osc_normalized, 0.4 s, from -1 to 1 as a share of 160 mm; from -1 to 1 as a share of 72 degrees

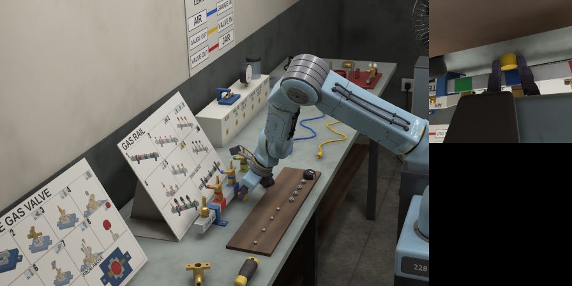R -40 -573 17, 1 -50 -87, 100 0 1, 26. Base. Camera 1588 69 925, -84 -38 -39, -39 92 -5

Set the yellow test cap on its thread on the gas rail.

[0.002, 0.009, 0.005, 0.000, 0.000, 0.000, 1.00, 0.000, 0.000, 0.000]
